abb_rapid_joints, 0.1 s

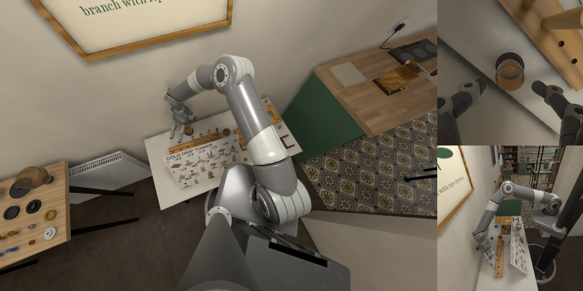R joints -36 67 32 82 -58 52 -99, 402 524 121, 0 0 -100, -98 17 0, 68, tips 0 -47 176, 30 125 157, 0 44 178, -30 125 157. Torso joints 892. Base. Head 17 69. Camera -6 173 996, 35 10 -93, 29 -96 0
MoveAbsJ [-36.0,66.8,31.9,81.8,-57.9,51.8,-99.0], vmax, fine, tool0;
g_MoveTo 67.9;
Set_thumb [0.0,-47.2,175.8];
Set_index [30.3,124.7,156.9];
Set_middle [0.0,44.0,178.2];
Set_ring [-30.3,125.0,156.7];
Set_torso [892.5];
Set_base [0.0,0.0,0.0];
Set_head [16.6,68.7];

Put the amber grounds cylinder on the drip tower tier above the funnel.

MoveAbsJ [-36.1,67.1,31.8,81.6,-57.9,51.5,-98.9], vmax, fine, tool0;
g_MoveTo 67.8;
Set_thumb [0.0,-46.8,175.7];
Set_index [30.3,125.2,156.8];
Set_middle [0.0,44.4,178.2];
Set_ring [-30.3,124.4,156.8];
Set_head [16.5,68.7];
